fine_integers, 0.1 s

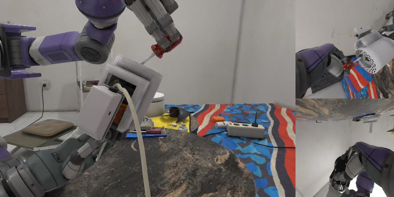R 702 108 241, 55 46 70, -41 88 -26, 75, tips 23 4 124, 21 95 125, 4 94 125, -13 93 122. L 762 175 395, 33 57 -75, -70 69 21, 19, tips 15 -29 124, 23 -64 125, 6 -63 125, -10 -43 55. Camera 960 -124 375, -60 77 -23, 79 62 2
70194,10786,24055,-4091,6940,3093,7541,2314,425,12429,2101,9506,12547,404,9427,12511,-1272,9302,12155,76225,17504,39525,-8856,23561,5945,1928,1541,-2916,12399,2335,-6369,12528,603,-6319,12463,-1012,-4306,5526

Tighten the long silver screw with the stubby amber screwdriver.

70187,10838,24286,-4083,6912,3096,6064,1962,6331,10528,2044,5781,12255,439,7510,12234,-1201,8315,12162,76137,17507,39588,-8814,23563,5947,415,1686,-4416,11992,2236,-5450,12233,631,-5696,12182,-1010,-4309,5520
